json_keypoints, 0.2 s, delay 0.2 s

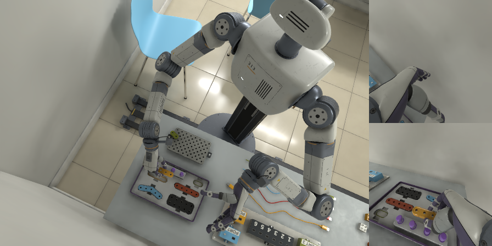R 553 -27 78, -22 45 -86, 90 43 0, 10, tips 15 29 124, 16 64 125, 7 45 62, -10 42 56, -22 42 51. L 568 214 441, 83 -53 -19, -45 -82 35, 96, tips 15 12 123, 21 -106 124, 4 -106 125, -13 -107 122, -28 -104 102. Base. Camera 695 161 1312, -28 -23 -93, -76 65 7
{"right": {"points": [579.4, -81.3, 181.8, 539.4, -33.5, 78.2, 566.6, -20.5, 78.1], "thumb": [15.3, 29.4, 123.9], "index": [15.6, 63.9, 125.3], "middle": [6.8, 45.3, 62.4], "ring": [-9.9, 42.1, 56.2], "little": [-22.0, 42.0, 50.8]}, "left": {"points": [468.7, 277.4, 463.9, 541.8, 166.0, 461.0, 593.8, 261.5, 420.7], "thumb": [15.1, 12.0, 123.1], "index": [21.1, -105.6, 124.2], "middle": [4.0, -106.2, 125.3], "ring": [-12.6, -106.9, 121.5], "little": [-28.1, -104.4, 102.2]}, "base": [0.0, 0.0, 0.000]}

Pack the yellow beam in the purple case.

{"right": {"points": [608.7, -87.8, 142.8, 574.0, -37.9, 38.9, 592.0, -29.3, 38.9], "thumb": [16.3, 39.2, 121.5], "index": [17.2, 53.9, 122.7], "middle": [6.8, 44.5, 62.9], "ring": [-10.0, 42.0, 56.4], "little": [-21.4, 41.6, 51.0]}, "left": {"points": [468.8, 277.6, 463.8, 541.7, 166.0, 461.0, 593.9, 261.5, 420.7]}, "base": [0.0, 0.2, 0.000]}
